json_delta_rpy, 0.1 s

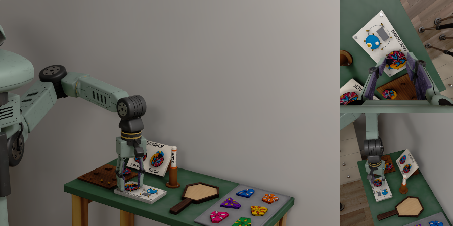R 520 -253 35, 0 0 -100, -85 52 0, 53. Camera -756 -1289 757, 78 55 -29, 58 -81 3

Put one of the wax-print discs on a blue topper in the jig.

{"arm": {"position": {"x": 0.0, "y": 0.0, "z": 2.0}}}
